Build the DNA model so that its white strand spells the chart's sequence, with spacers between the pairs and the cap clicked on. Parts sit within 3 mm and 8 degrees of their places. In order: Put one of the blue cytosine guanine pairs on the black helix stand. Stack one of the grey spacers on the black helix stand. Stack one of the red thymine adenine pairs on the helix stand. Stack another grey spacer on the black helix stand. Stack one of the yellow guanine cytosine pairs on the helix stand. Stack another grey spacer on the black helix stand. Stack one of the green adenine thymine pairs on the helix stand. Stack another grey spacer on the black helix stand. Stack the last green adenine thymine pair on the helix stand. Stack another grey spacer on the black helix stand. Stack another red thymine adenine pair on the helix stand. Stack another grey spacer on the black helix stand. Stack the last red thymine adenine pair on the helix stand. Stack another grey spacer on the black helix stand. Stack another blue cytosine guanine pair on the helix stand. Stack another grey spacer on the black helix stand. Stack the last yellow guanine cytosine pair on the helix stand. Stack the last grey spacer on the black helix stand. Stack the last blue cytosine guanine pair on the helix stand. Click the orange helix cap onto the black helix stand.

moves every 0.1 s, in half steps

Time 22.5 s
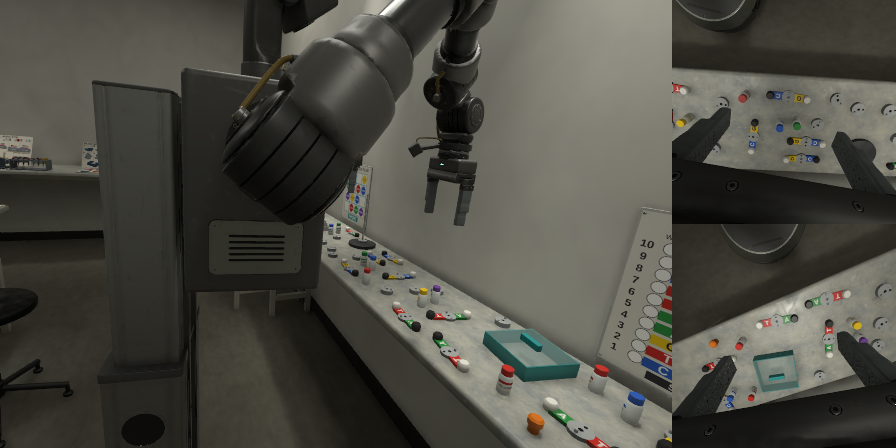C514 R567537430500600500474500597110e545437372 L516541538500600500473500596110e456454537

R500500500500500500460
R502500494500502500460
R505500486500504500460
R516504461500518502500
R528506434500538504500
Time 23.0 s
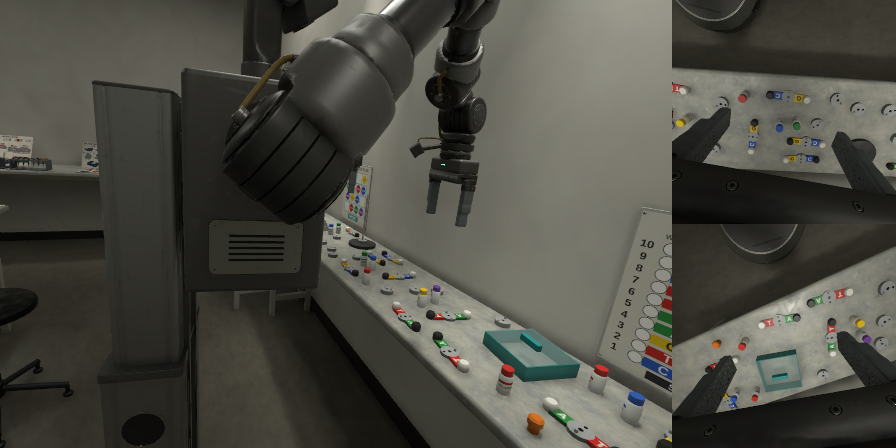C514 R569537427500600500478500598110e547437370 L516541539500600500473500596110e456454537

R537512416500558508500
R541514414500572508460e561516416
R543518417501578510460e571530410
R544520423501580510469e575542406
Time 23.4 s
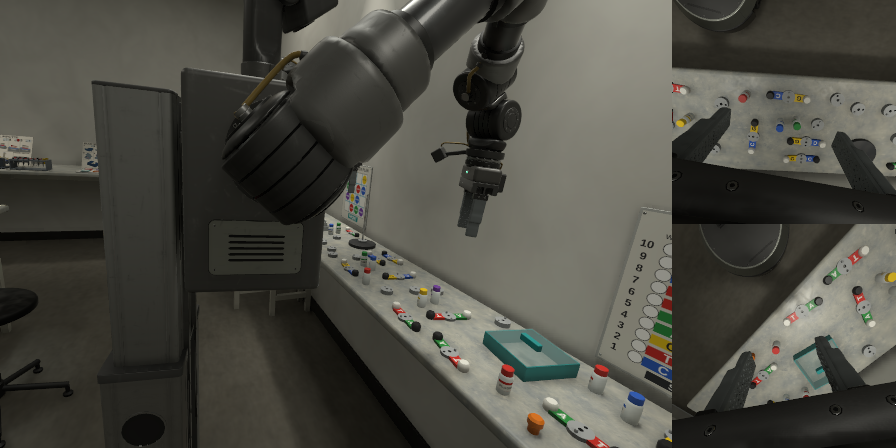C514 R576540411495600502521499598059e558440355 L516541538500600500473500596110e456454537

R548522427502580508500e565544406
R550526429502582508500
R554530431504582506500e549550409
R558534435506582506500e547558411
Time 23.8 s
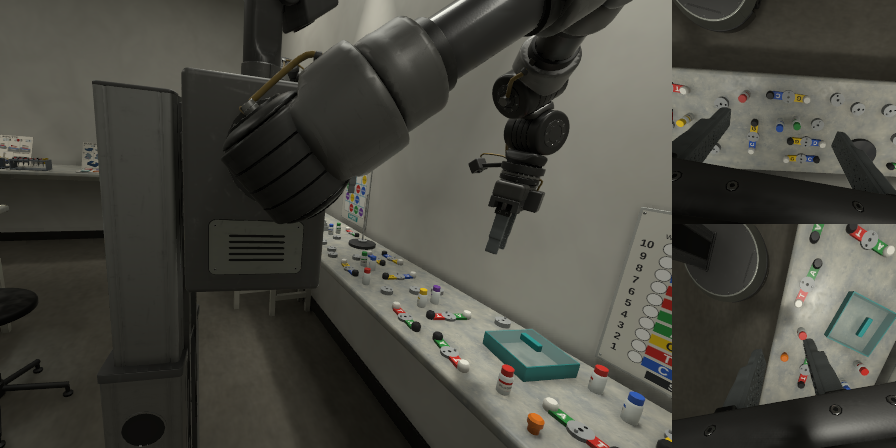C514 R586545398492599508569500573042e569448337 L516541539500600500473500596110e456454537

R563540440506580504500
R567544444508580504500
R569548450508580504500
R574550454510582501500
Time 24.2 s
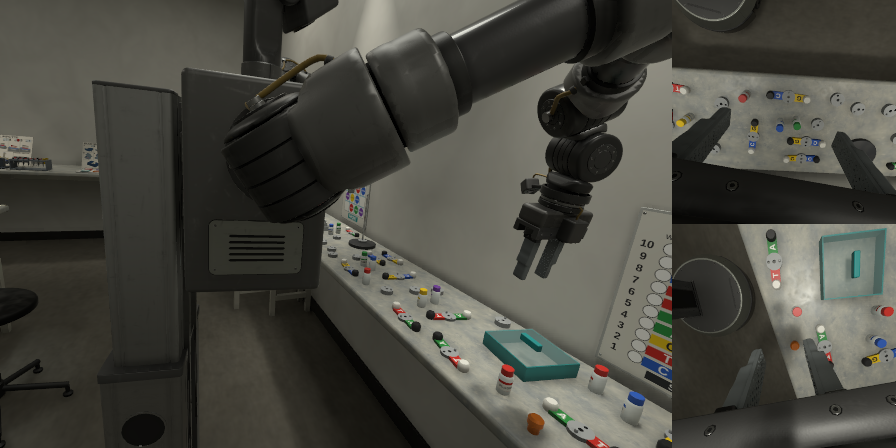C514 R598553387495599516596500527042e576460322 L516541539500600500473500596110e456454537

R576554460510580499500
R578556464510580499500e523568453
R578560466510582497500e524576459
R580562467510582495500
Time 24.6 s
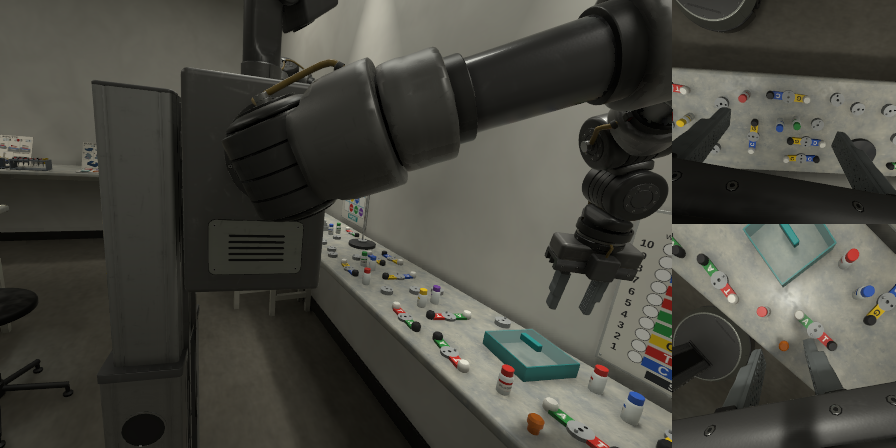C514 R613563379506597523597500474042e580472313 L516541538500600500473500596110e456454537

R581564471510580493500
R581564473510580493500
R579566476510582491500
R579566476507580490500
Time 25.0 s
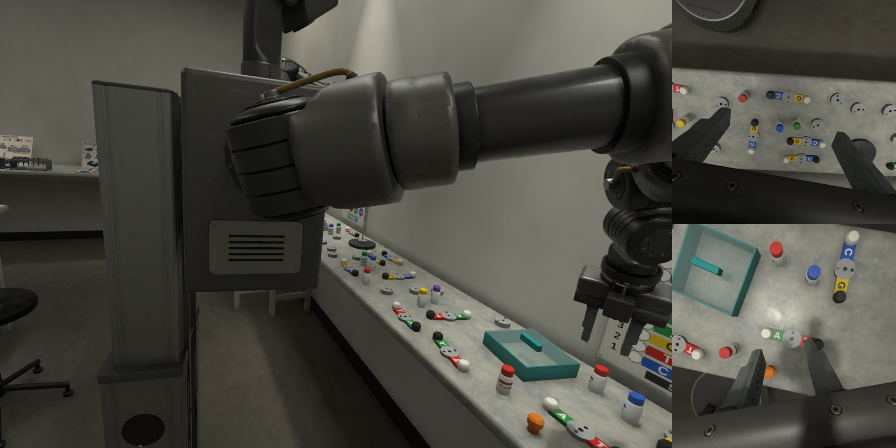C514 R628576374521595521570500428042e584485310 L516541538500600500473500596110e456454537

R579570478507580490500
R577570478505580488500
R577576476503576488500e517562553
R577582478501568490500
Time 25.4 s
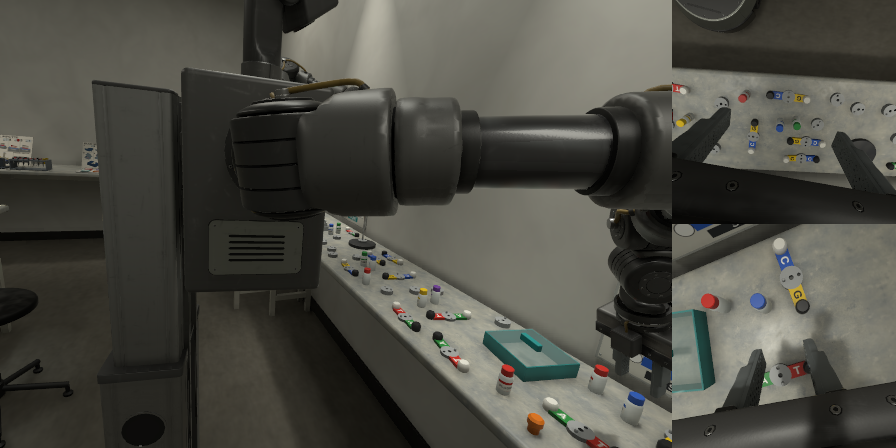C514 R643590369536593509524500403042e587497317 L516541538500600500473500596110e456454537

R571582480500552492500
R559572485500534494500
R543554490500518496500
R528536494
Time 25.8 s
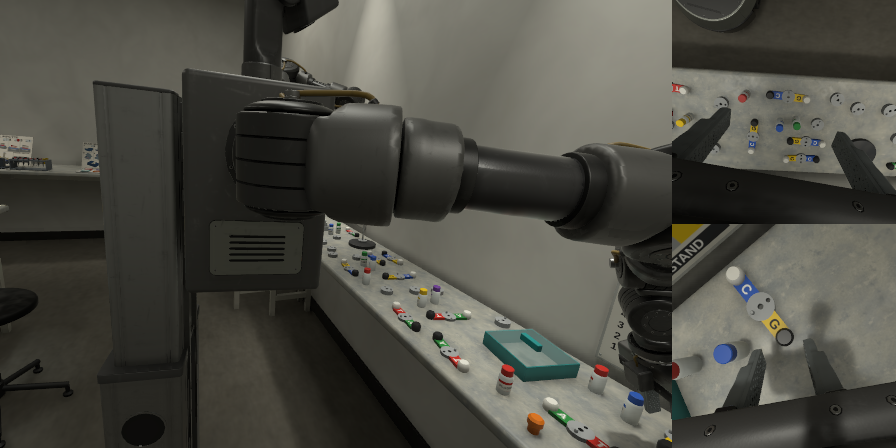C514 R654604365540592499497500400042e589510327 L516541539500600500473500596110e456454537

R514518497
hold
hold
hold
hold
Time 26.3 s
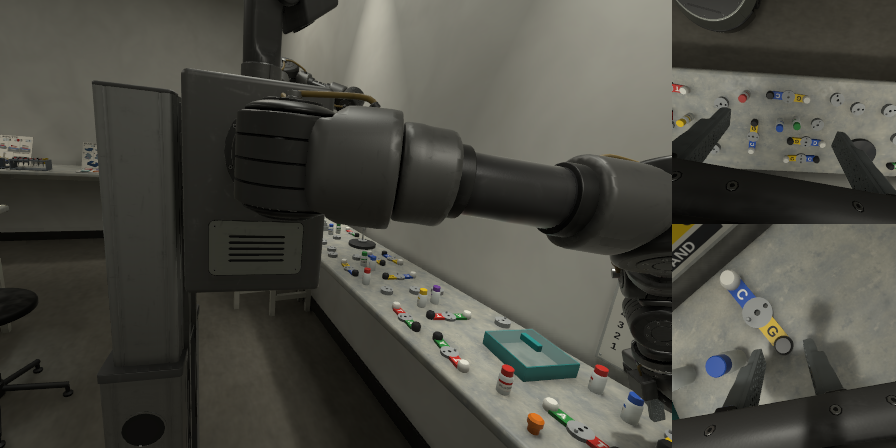C514 R656606364541591499497500400042e589512329 L516541539500600500473500596110e456454537

R504506502
R510514501500502500500
R512526501500506500500
R512532499500508500500
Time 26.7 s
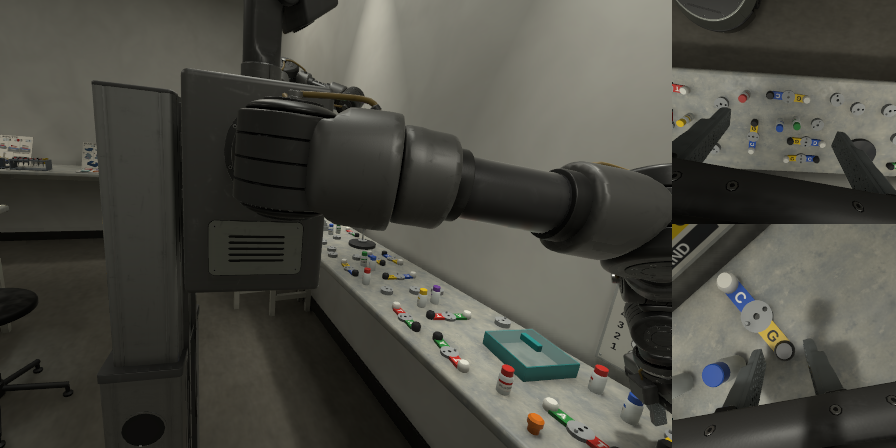C514 R658610364540591498495500400042e589514331 L516541538500600500473500596110e456454537

R508532500500506500500
R506524500
R502518500
R500512500500500500477
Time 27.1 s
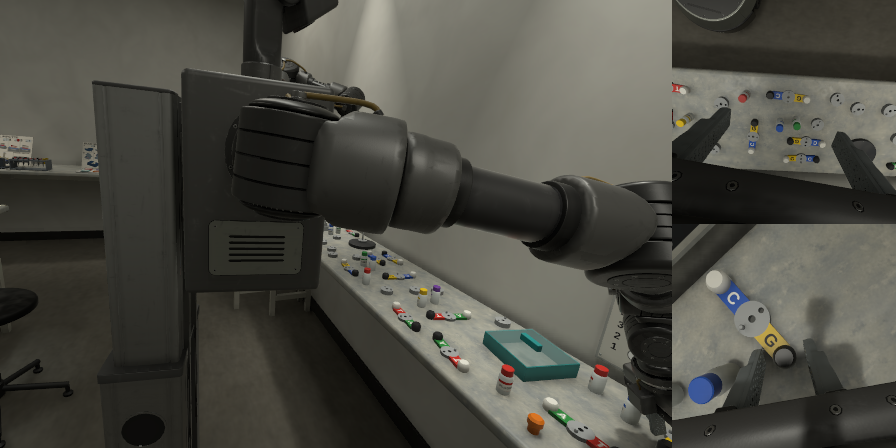C514 R659614365540591497493500400042e588519335 L516541538500600500473500596110e456454537

R500508500
hold
R500500502
hold
hold
R500500500500500500494
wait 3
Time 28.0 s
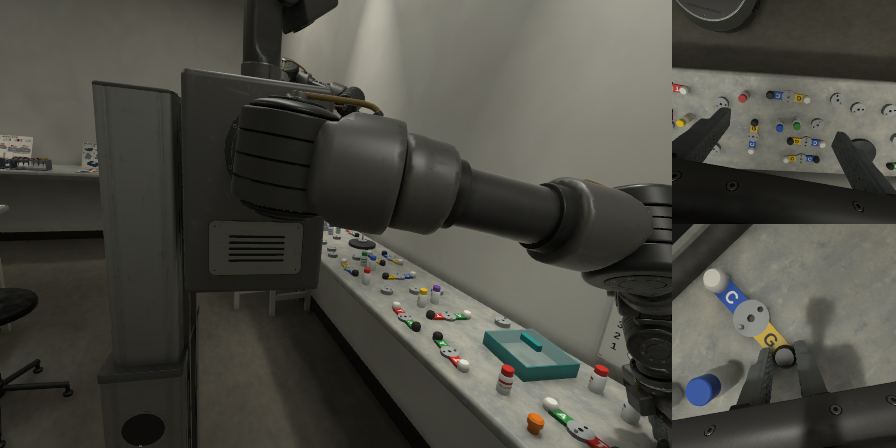C514 R659615365540591497493500400024e588520335 L516541539500600500473500596110e456454537

R500486500500500500490
R498468500
R494436506
R483414515500498500500
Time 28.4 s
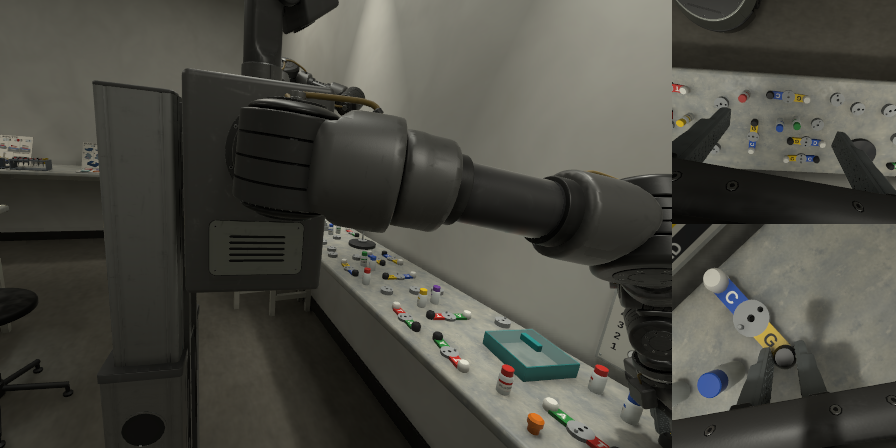C514 R658610365540591497493500400024e588516333 L516541539500600500473500596110e456454537

R466400536500488500500
R447406553500474500500e501416476
R432420572500456500500
R422434582500444500500
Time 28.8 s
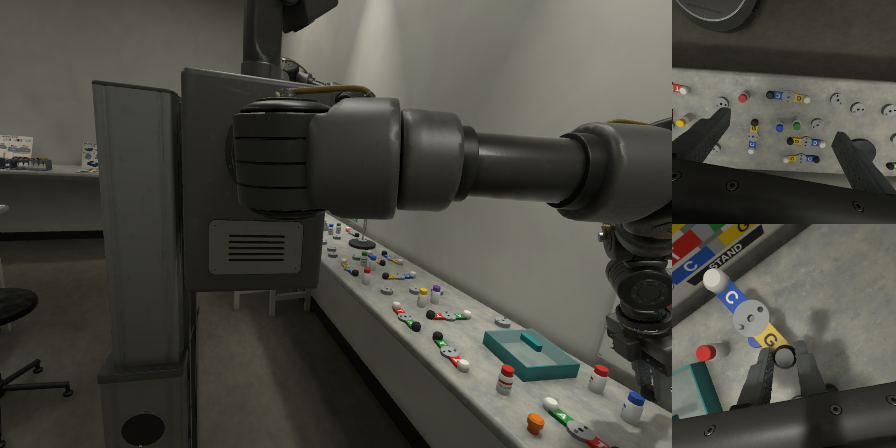C514 R650592374541591503508500400024e589500328 L516541539500600500473500596110e456454537

R415448587500438502500
R413450591500436502500
R411450591500436502500
R411450591502436500500
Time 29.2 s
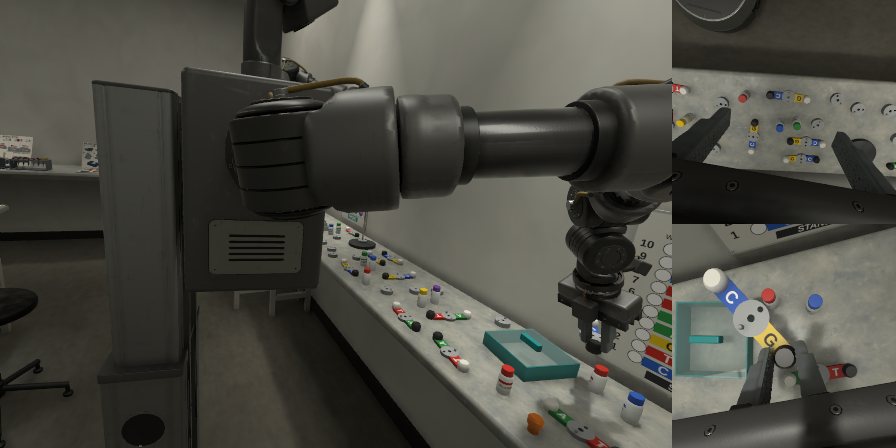C514 R634582391536591519547500412024e588492327 L516541538500600500473500596110e456454537

R411448589500436500500
R413446587500438500500e491454523
R415442585500438502500e490452531
R412444583500438502500e490458531
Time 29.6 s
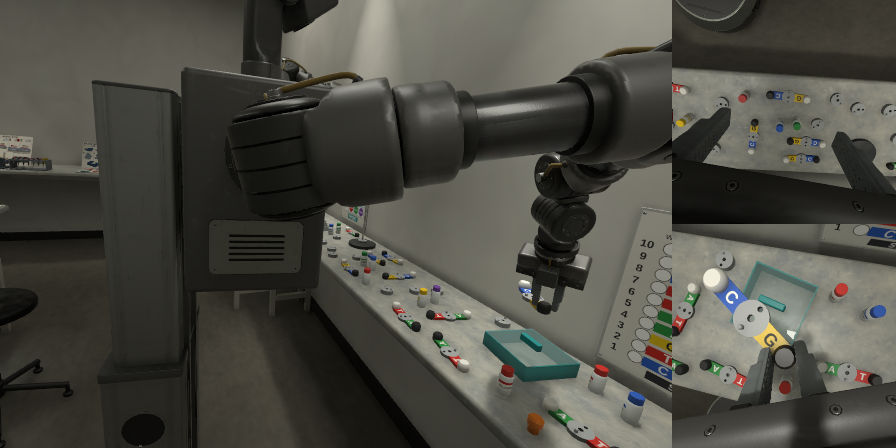C514 R617571408526591531579499438024e586483331 L516541538500600500473500596110e456454537

R418448579500446502500e490464535
R424452574502456500500e488466539
R435462562502470500500
R449470547500482500500
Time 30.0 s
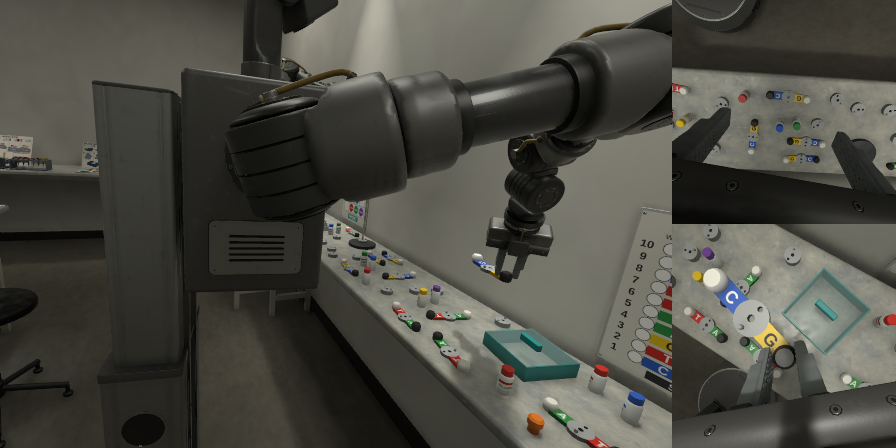C514 R603562422515591538594500465024e584477338 L516541539500600500473500596110e456454537

R466480532
R479488521
R490496509
hold
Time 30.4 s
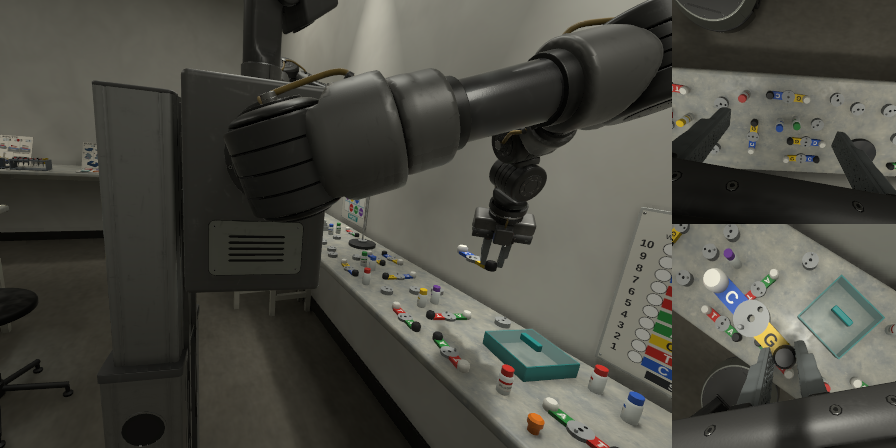C514 R598560426513592538595500468024e583475342 L516541539500600500473500596110e456454537

R498500500
hold
hold
R500496500 L500496500
R500484500e500484498 L500482498e500482500
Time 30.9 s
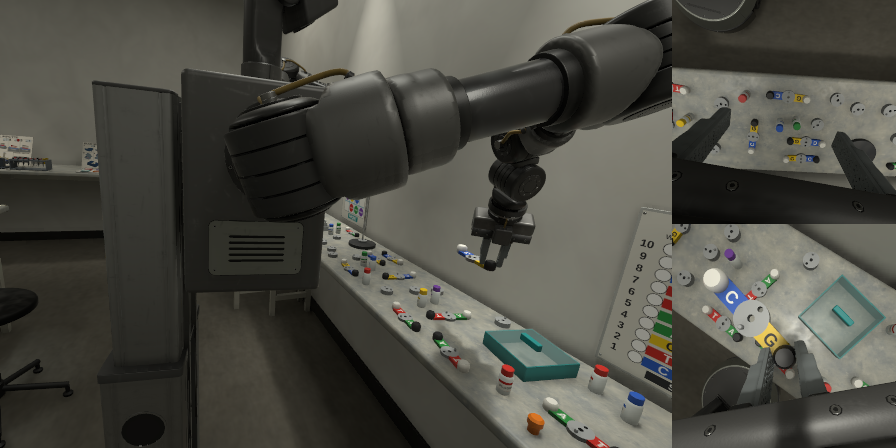C514 R598559427513591538595500468024e583475342 L516541539500600500473500596110e456454537

R500466498e500466498 L500464498e500466500
R500448498e500452498 L500448498e500452498
R500442498e498448496 L498444500e498450496
R500448500e500452498 L498448500e498452498
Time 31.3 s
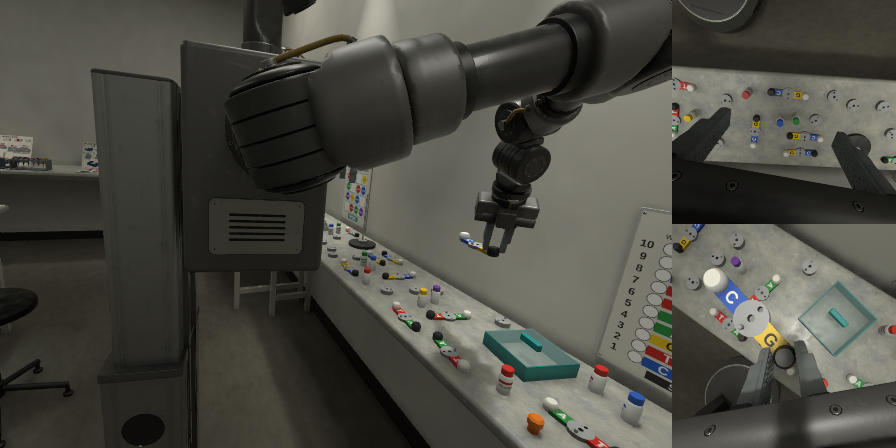C514 R598550426513591538595500468024e583467342 L516531538500600500473500596110e456446536

R500452500e500452498 L500452500e500452500
R500456500e502454500 L500456500e500454502
R500454500e500452500 L500456500e502452502
R500464500e502458500 L500464498e502458504
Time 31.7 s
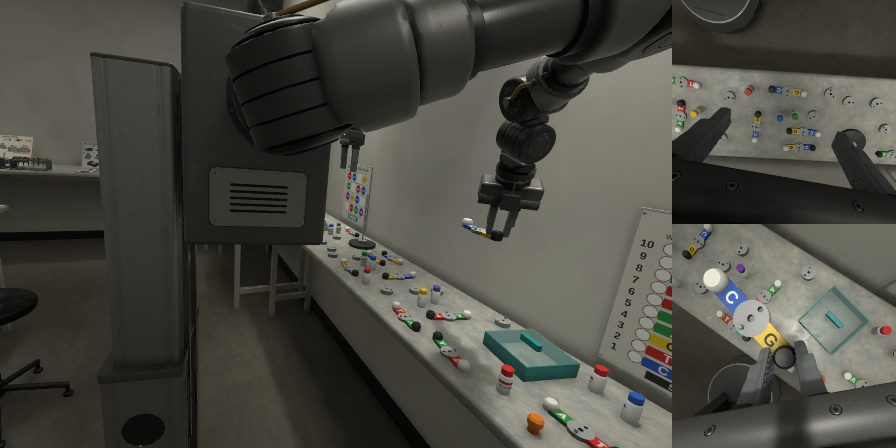C514 R598541427513591538595500468024e583458342 L516522539500600500473500596110e456437536

R500480500 L500480498e502474504
hold
R500500500
hold
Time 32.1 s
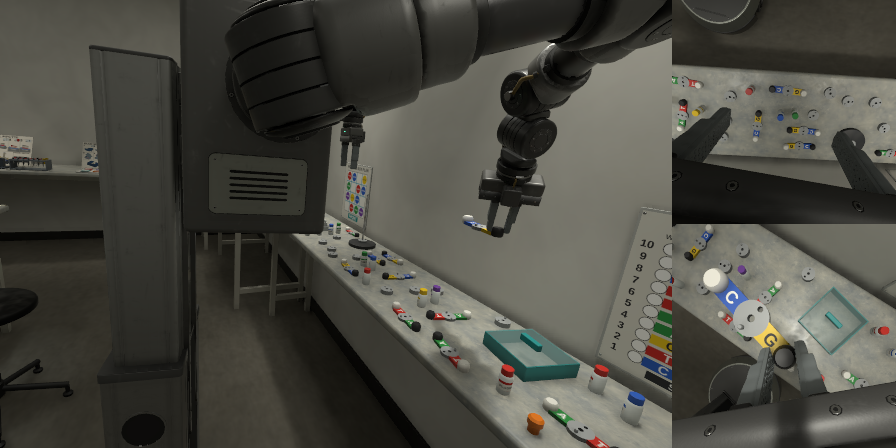C514 R598540427513591538595500468024e583455342 L516521538500600500473500596110e456434537

hold
hold
B500500501
B500500506
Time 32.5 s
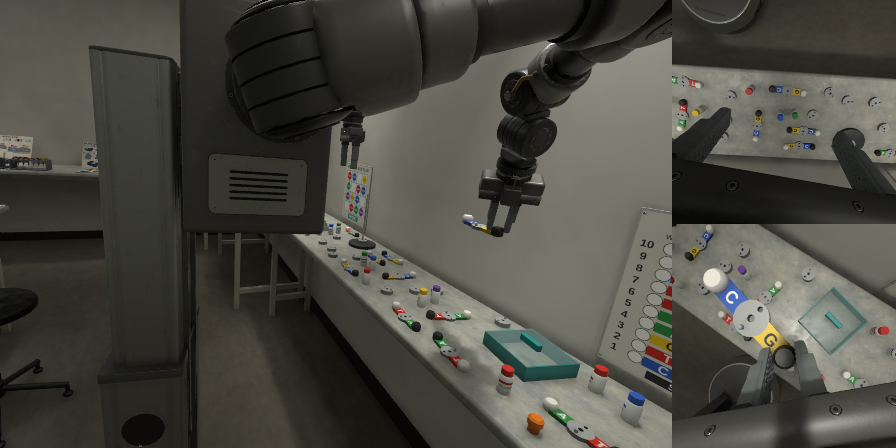C514 R598540427513591538595500468024e583455342 L516521538500600500473500596110e456434537

B500500513
B500500521
L496500502 B500500529
B500500536
